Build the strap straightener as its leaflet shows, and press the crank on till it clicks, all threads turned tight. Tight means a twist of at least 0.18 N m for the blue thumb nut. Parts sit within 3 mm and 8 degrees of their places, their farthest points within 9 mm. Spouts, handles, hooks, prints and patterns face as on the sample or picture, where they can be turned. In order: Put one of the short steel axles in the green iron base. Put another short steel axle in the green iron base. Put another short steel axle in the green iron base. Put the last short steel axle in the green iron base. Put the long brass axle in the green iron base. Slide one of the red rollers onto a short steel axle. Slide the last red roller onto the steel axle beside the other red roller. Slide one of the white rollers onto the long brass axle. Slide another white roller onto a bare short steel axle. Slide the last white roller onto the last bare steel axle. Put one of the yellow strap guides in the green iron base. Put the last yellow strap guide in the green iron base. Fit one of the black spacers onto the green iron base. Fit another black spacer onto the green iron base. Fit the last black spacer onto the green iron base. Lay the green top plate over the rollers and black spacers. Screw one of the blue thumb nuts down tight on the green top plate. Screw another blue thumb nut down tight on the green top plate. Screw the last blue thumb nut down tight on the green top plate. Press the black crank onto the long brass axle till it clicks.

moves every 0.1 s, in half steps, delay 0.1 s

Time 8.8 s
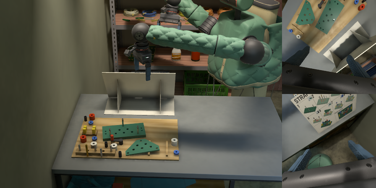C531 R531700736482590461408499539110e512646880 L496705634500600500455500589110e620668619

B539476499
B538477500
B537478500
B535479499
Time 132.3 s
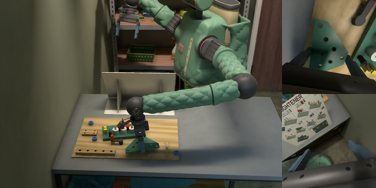C531 R474700741482590461408499540110e456646886 L496768584509600499489502599097e617701603

L485436524500498503500
L467458542500498503500
L448474567501500504500e451478504
L437482582502500506500e439474506
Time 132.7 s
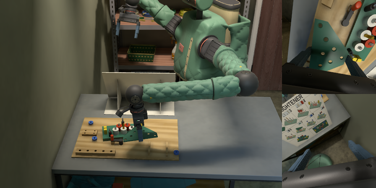C531 R474700741482590461408499540110e456646886 L492758588506600499488502599097e615699603

L433484590500500507500e435476506
L436488585500498507500e439484506
L446494575e442490506
L461500554501500504500e449494506
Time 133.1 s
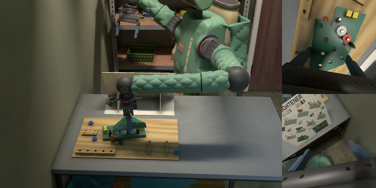C531 R474700741482590461408499540110e456646885 L479756605502600499488501599097e605694605

L475506534
L489506518500500503500
L497504510
L501500504
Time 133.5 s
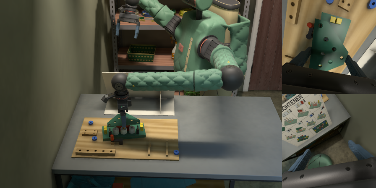C531 R474700740482590461408499540110e456646885 L473757613500600500487500599097e599693605

hold
hold
L501502502
L501508502500498500500
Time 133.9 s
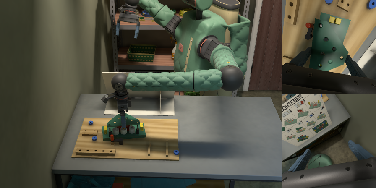C531 R474700741482590461408499540110e456646885 L473758613500600500488500599097e599693605

L501514502
L500518503
L500526503
L501530502
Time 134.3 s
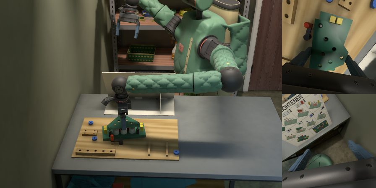C531 R474700741482590461408499540110e456646885 L473762613500600500487500599097e599695605

L501528502e487508500
L501518502
L500502503
hold
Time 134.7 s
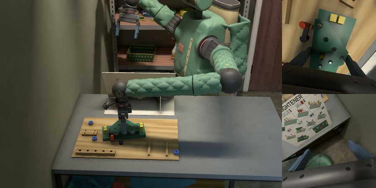C531 R474700740482590461408499540110e456646885 L473767613500600500487500599097e598696605

hold
hold
L501498502500500500510
L501498502500500500503
L501496502
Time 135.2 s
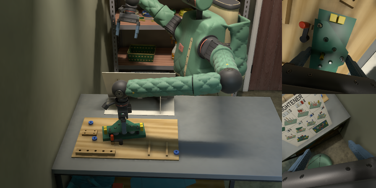C531 R474700741482590461408499540110e456646885 L473767613500600500487500599107e598696605

L502480503500498500500
L502462503500492500500
L500454503500480500500
L500458503500468500500
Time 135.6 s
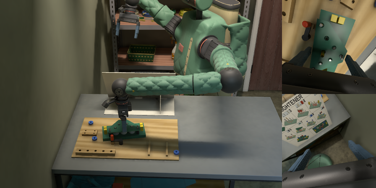C531 R474700741482590461408499540110e456646885 L473762613500600500480500598100e599695605

L494464502500462500500e485480506
L489470498500460500500
L478476494498460501500
L473486490500460500460
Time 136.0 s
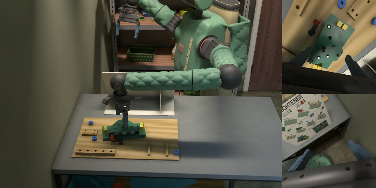C531 R474700741482590461408499540110e456646885 L471757612500600500457500590100e598692606

L468492491500462500460
L468494491500460500460
L468496491498462501469e457492510
L468496491498460501500e453490510
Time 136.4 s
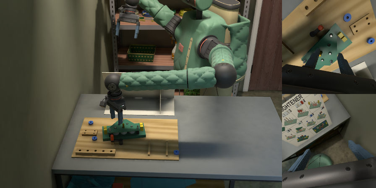C531 R474700741482590461408499540110e456646885 L465756610500600500434500575041e592691607

L468498491500460500500e453494510
L470498490500460500500e453498510
L470500490500462500500e453500510
L468498491498462501500e451498512
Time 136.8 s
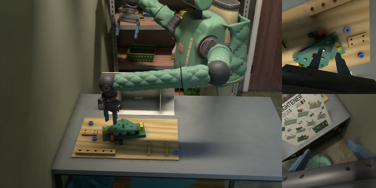C531 R474700741482590461408499540110e456646885 L458756607500600500415500553039e585688609

L467498490498460501500e451500512
L470498490500460500500e451502512
L468498491500462500500e450502513
L468498491498462501500e451500514
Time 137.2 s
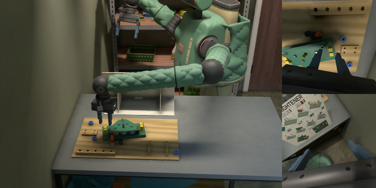C531 R474700741482590461408499540110e456645885 L450757604500600500403500524039e576687611

L468500491498460501500e449502516
L470498490500460500500
L470500490500460500500
L468502491498462501500
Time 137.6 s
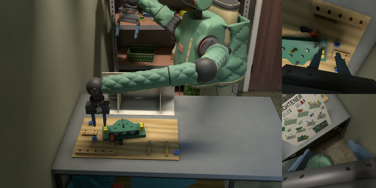C531 R474700741482590461408499540110e456646885 L443757602500600500400500495039e569687614

L471506492498462501500
L472510493500460500500e450506517
L481518494500460500500
L489524498498462501500
